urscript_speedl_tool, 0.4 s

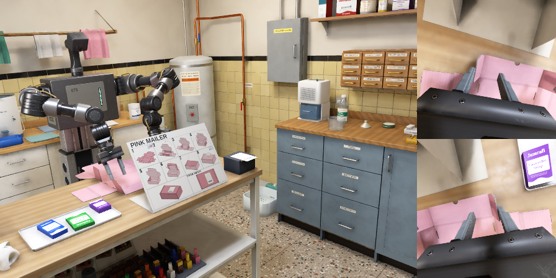R -438 555 1435, 30 94 -18, -73 11 -68, 51. L -267 555 1592, 15 94 -32, -73 -11 -67, 51. Base. Camera 643, -1 28 96, 100 5 0

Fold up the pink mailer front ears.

speedl(in_tool([0.012, 0.082, -0.009, -0.03, -0.06, 0.02]), a=5) # right
rq_move(140) # right
speedl(in_tool([0.012, -0.081, -0.010, 0.02, -0.06, 0.02]), a=5) # left
rq_move(140) # left
set_base([0.000, 0.000, 0.000])
